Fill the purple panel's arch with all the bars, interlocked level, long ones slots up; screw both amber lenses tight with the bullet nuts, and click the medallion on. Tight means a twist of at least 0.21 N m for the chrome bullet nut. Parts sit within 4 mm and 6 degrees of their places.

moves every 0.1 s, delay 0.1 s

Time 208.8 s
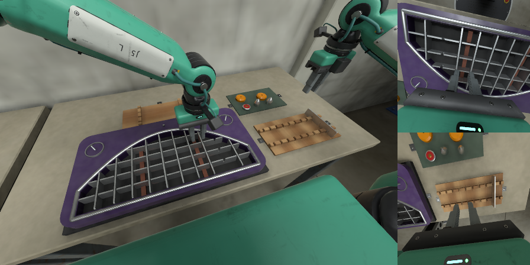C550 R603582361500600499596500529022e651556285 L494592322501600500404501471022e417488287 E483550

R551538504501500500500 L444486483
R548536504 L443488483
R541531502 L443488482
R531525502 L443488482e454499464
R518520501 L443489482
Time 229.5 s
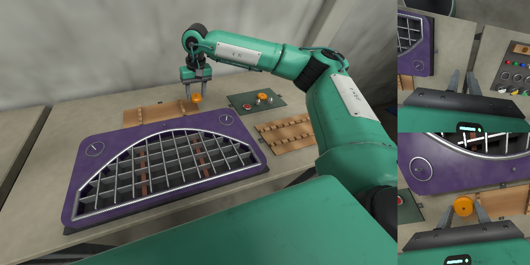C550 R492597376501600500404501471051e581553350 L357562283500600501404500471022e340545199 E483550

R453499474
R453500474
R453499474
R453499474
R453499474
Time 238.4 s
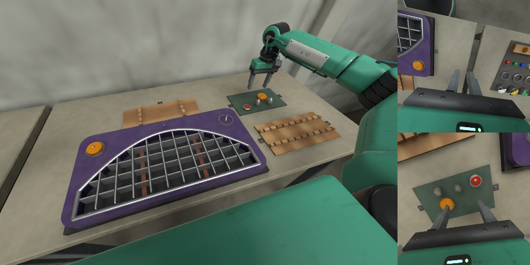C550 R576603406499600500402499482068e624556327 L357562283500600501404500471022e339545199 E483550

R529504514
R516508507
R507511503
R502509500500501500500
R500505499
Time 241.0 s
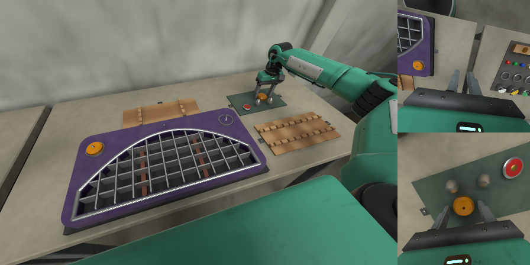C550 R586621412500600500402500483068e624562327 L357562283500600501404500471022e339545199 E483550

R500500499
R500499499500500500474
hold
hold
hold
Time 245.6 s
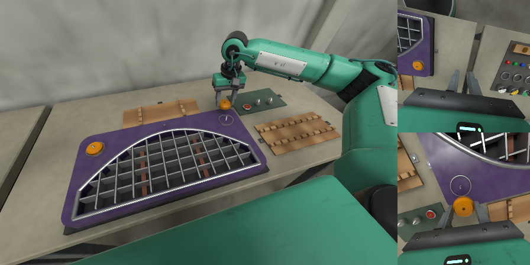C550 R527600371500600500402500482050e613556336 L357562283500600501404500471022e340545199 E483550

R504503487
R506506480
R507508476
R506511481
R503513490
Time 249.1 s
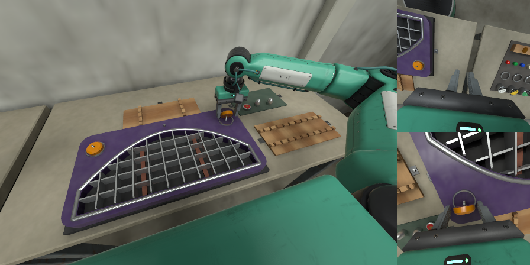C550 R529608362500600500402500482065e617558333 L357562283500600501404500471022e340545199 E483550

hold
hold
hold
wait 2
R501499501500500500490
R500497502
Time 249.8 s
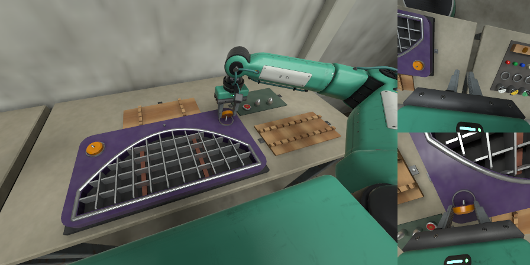C550 R529608363500600500402500482049e617558333 L357562283500600501404500471022e340545199 E483550

R500493503
R500490502
R498490501
R494490501
R486493501
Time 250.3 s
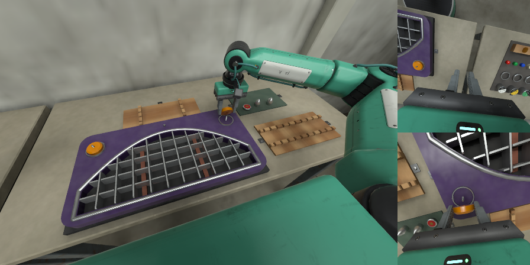C550 R528604364500600500402500482049e615557334 L357562283500600501404500471022e339545199 E483550

R477497501
R469500501
R466500500
R466499500
R469499500
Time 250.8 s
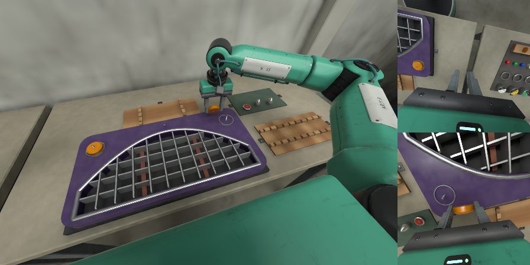C550 R512603365501600500402501482049e601557343 L357562283500600501404500471022e340545199 E483550

R476500500
R483502500e486499506
R492506500
R498508500
R501507499500500501500
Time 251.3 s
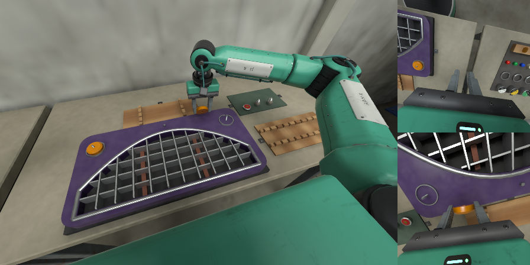C550 R503606366501600500402501482049e594557346 L357562283500600501404500471022e340545199 E483550

R501504499
hold
hold
hold
R501501500500500500504
R501503500
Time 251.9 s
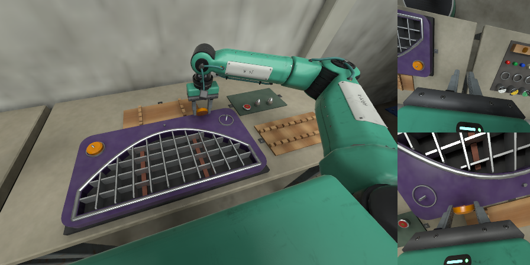C550 R503607366500600500402500482049e594558346 L357562283500600501404500471022e340545199 E483550

R501504499
R502503498
R502503496
R502504495
R503505494
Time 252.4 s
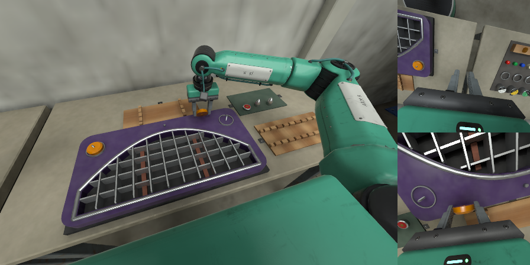C550 R503608365500600501402500482049e594559346 L357562283500600501404500471022e340545199 E483550

R503506493
R503508492
R503509492
R502509494499500500504
R502509495
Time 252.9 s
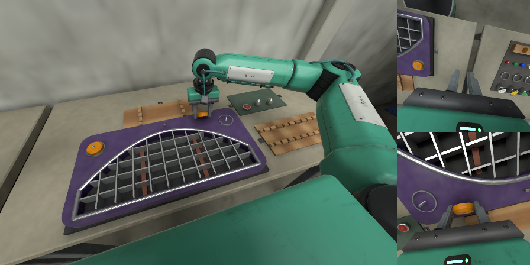C550 R504610363500600501402500482050e595559345 L357562283500600501404500471022e340545200 E483550

R502510496
R502509497
R502507498
R502503498
hold
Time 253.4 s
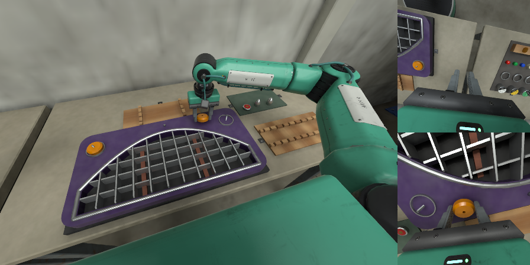C550 R504612361500600501402500482050e596561345 L357562283500600501404500471022e340545199 E483550

hold
hold
R502501499499500500510
hold
R501498499
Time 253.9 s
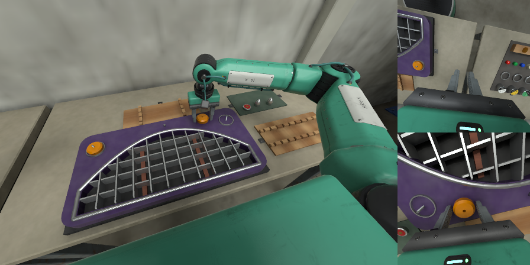C550 R504613361500600500402500482060e596561345 L357562283500600501404500471022e340545199 E483550

R501496499
R501495500
R501496500
hold
hold
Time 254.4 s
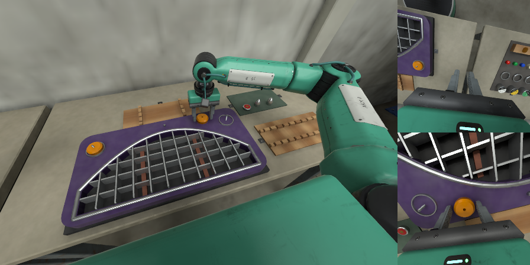C550 R504611361500600500402500482060e596560345 L357562283500600501404500471022e340545199 E483550

hold
R500500501
R499501502500500500480
hold
hold
hold
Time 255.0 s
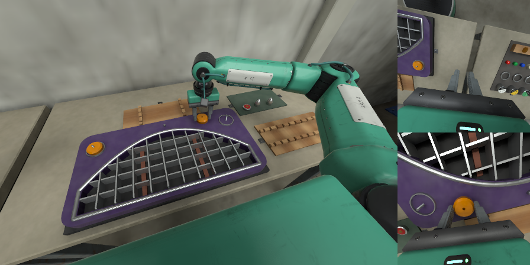C550 R504612362500600500402500482049e595560345 L357562283500600501404500471022e340545199 E483550

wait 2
R501497500
R501492500
R502484499
R505478498
R513478499
R522481499
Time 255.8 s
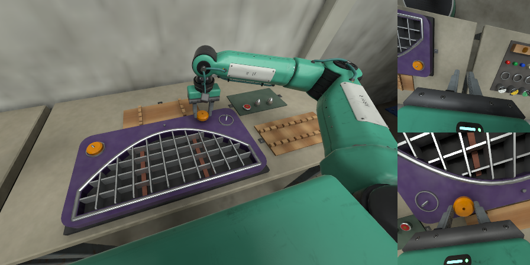C550 R505605362500600500402500482049e597557344 L357562283500600501404500471022e340545199 E483550

R531488499
R536495498e529496485
R538499498
R536500499
R529501499
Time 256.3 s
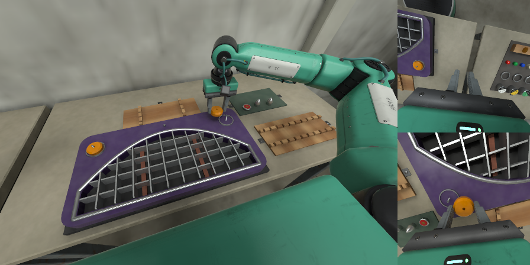C550 R520601361499600500402499482049e610555338 L357562283500600501404500471022e340545199 E483550

R521501499
R512504499
R505507499
R501506499
R501504499
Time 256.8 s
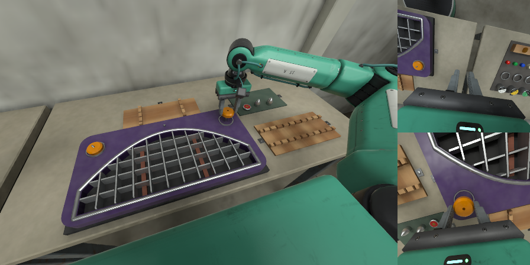C550 R529603361500600500402500482049e618557332 L357562283500600501404500471022e340545199 E483550

hold
hold
hold
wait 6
R499500499
hold
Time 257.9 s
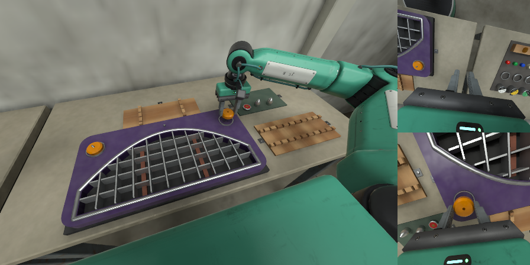C550 R529604361500600500402500482049e618557332 L357562283500600501404500471022e340545199 E483550

R500501499
R501502499
R501503499
R501502500
R501502500
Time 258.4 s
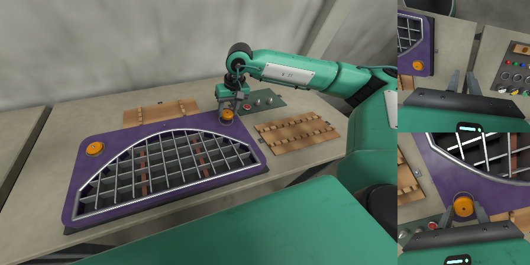C550 R529605361500600500402500482049e617558333 L357562283500600501404500471022e340545199 E483550

R501502499
R501503499
R500504499
R500504499
R501504499
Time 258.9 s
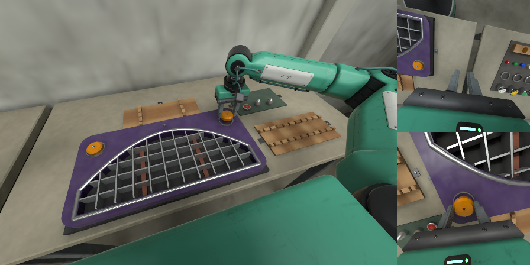C550 R529607361500600500402500482049e617558333 L357562283500600501404500471022e340545199 E483550

R501505499501500500500
R501505499
R501505500
R501504500
R501504499
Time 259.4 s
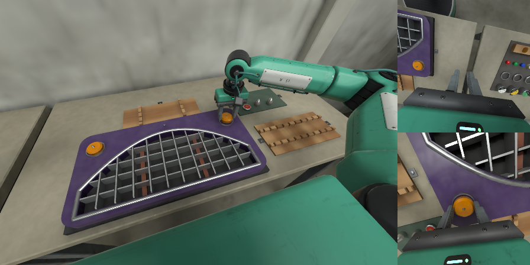C550 R529610361500600500402500482049e618560332 L357562283500600501404500471022e340545199 E483550

R500504499
R500503499
R501502500
hold
hold
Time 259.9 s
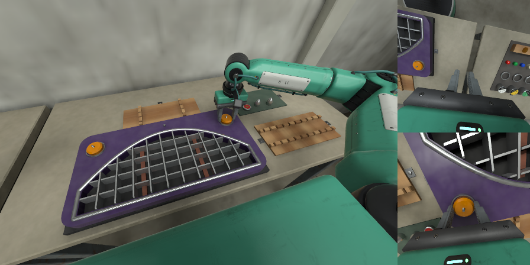C550 R529612361500600500402500482049e618560332 L357562283500600501404500471022e340545199 E483550

hold
R501500500500500500513
hold
hold
hold
hold
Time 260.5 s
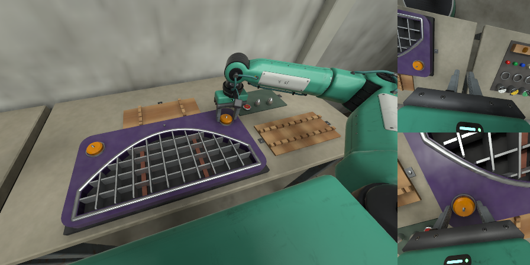C550 R529612361500600500402500482062e618560332 L357562283500600501404500471022e340545199 E483550

hold
R501491499
R501484499
R503481501
R507482504500502500500
R518488513500506500500e509493494
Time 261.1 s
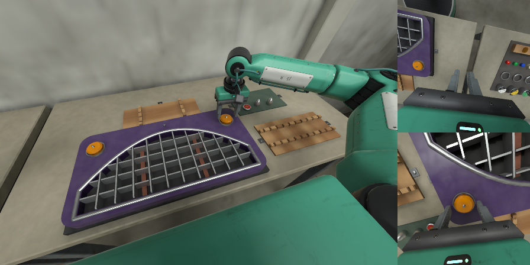C550 R529607361500600500402500482062e618559332 L357562283500600501404500471022e340545199 E483550

R529495522500510500482e514496489
R540499531500514500500e517499486
R548500537500516500500e518501485
R551499540500518500500e516501486
R551499540500518500500e512500489
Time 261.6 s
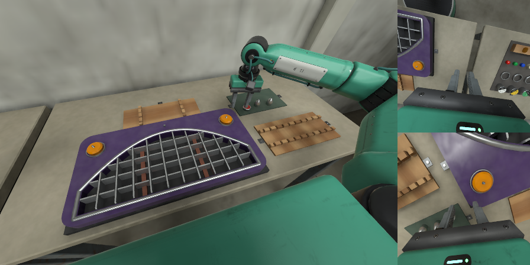C550 R549604376500600500400500506044e627557324 L357562283500600501404500471022e339545199 E483550

R549499538501517499500e508500491
R545499535501516499500e504500496
R536501528500513500500e501501499
R526504521500509500500
R516509512501506500500
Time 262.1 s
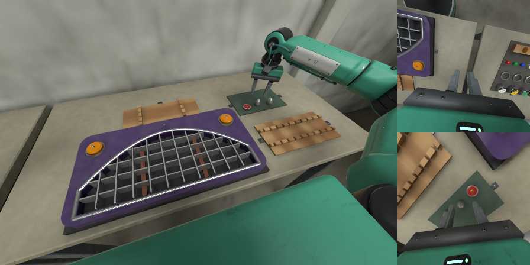C550 R572604394500600499406500534044e629557322 L357562283500600501404500471022e339545199 E483550

R507511505
R502508501
R500505499
hold
hold
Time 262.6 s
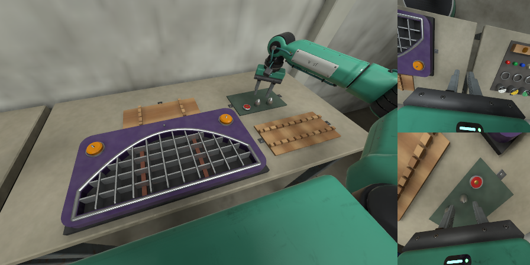C550 R575609397500600500407500537044e630558321 L357562283500600501404500471022e339545199 E483550

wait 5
R500499499
hold
hold
R499505499
R499511499
R500516499
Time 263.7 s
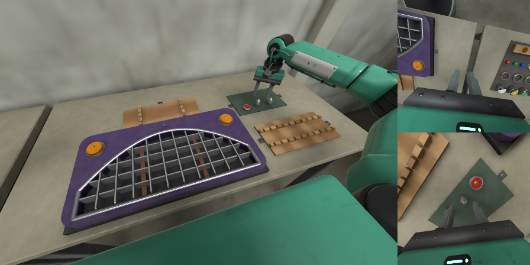C550 R575611397500600500407500537044e630559321 L357562283500600501404500471022e339545199 E483550

R501518499
R501518499
R500516499
R500514499
R500510499
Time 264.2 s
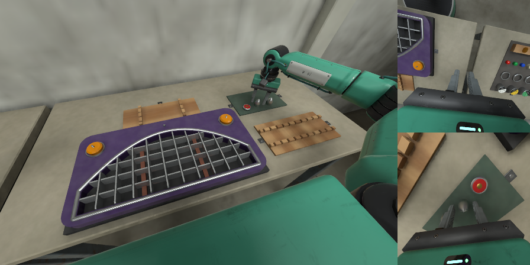C550 R575620396500600500407500537044e630562321 L357562283500600501404500471022e339545199 E483550

R500506499
hold
R501500499
R501499499500500500476
hold
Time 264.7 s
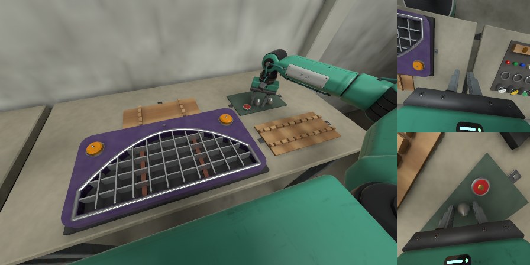C550 R575622396500600500407500537038e630563321 L357562283500600501404500471022e339545199 E483550

hold
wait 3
R500496499500500500490
R500491499
R500479499
R500468499
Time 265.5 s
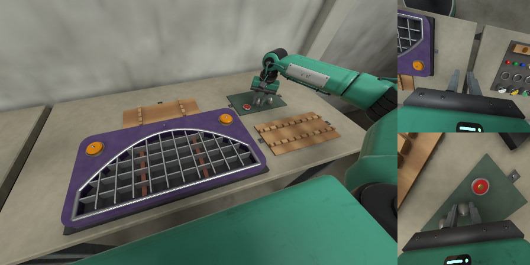C550 R575620396500600500407500537027e630562321 L357562283500600501404500471022e339545199 E483550

R497460498500499500500e498487503
R491458495500497500500e496486505
R480464490500494499500e492490508
R468474485500491499500e489491510
R458485481500488500500e487496513
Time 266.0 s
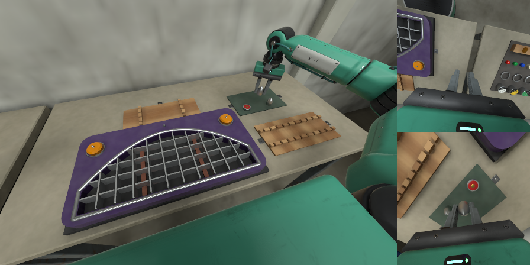C550 R569601394500600500405500531027e627556324 L357562283500600501404500471022e339545199 E483550

R451493479500486500500e482498516
R449498477500485500500
R449499477500484500500
R449498477500484501500
R449500477499485501500
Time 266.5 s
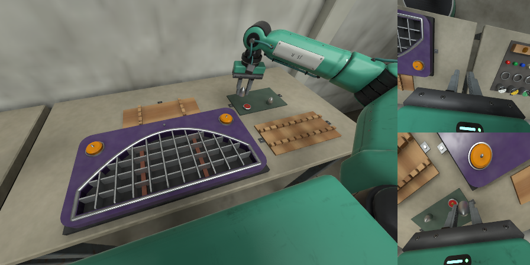C550 R545598384501600500400501507027e620554331 L357561283500600501404500471022e340544199 E483550

R449500477499485501500
R449500477500485500500
R449499477500485500500e464498520
R449499477500485501500e461497519
R449499477500485501500e458498518
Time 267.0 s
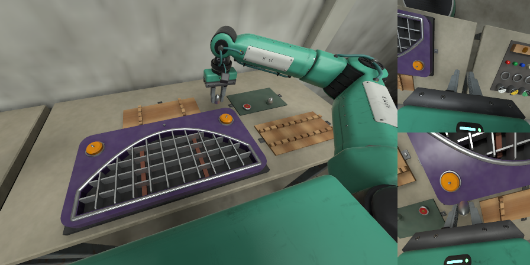C550 R514599371501600500403501476027e599555343 L357562283500600501404500471022e340545199 E483550

R450499477500485500500e458498516
R450498478500485500500
R449499477500485501500
R449499477500484501500
R450500477500484501500
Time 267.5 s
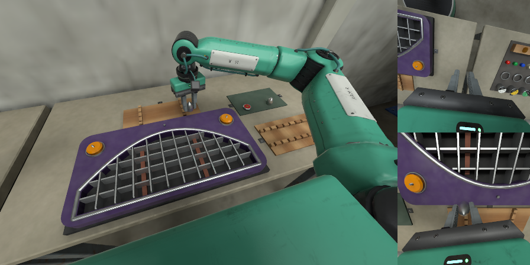C550 R485598360501600500414501450027e574553351 L357562283500600501404500471022e340545199 E483550

R450499477500485501500
R450499477500485501500
R450499477500485500500
R450499477500485500500
R450499478500485501500
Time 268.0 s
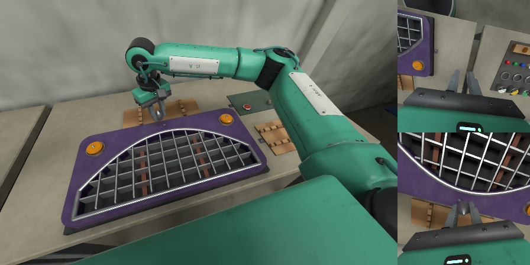C550 R457598348501600500432501427027e546553352 L358562283500600501404500471022e340545199 E483550

R450499478500485501500
R450499477500485501500
R449499477500485501500
R449499477500485501500
R450499478500485501500
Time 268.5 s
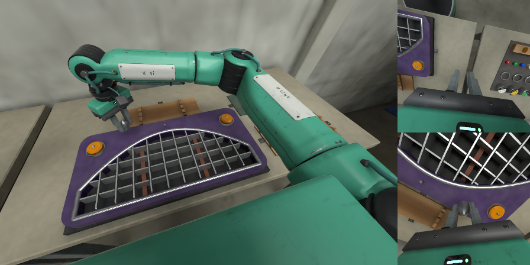C550 R429599337501600499455500411027e518552344 L358562283500600501404500471022e340544199 E483550

R451499478501485501500
R453499479501485502500
R459499482500488502500
R468500486500491501500
R481503491500494501500
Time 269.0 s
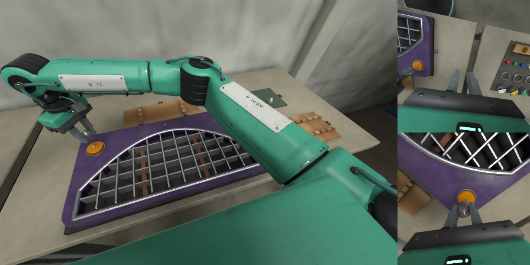C550 R404599327501600499479500402027e495551331 L358562283500600501404500471022e340544200 E483550

R491506495500496501500
R498507499
R500504500
R501501500
hold
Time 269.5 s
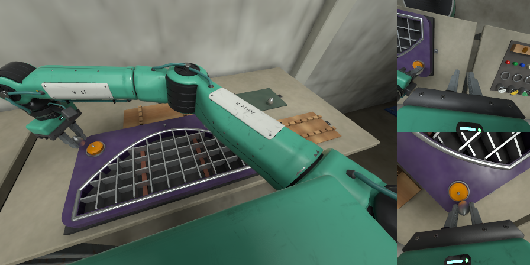C550 R400602325500600499484500401027e493553329 L358562283500600501404500471022e340544199 E483550

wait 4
R502499499
R503499499
hold
hold
hold
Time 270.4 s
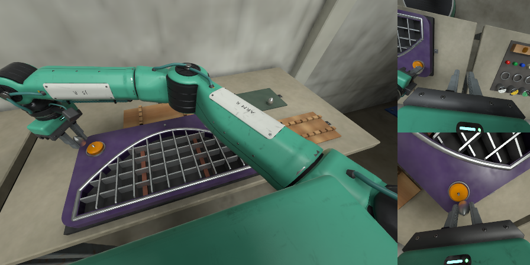C550 R400602325500600499484500401027e493553329 L358562283500600501404500471022e340544200 E483550

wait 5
R507499500
R513500502
R517502503
R518504502
R513506501
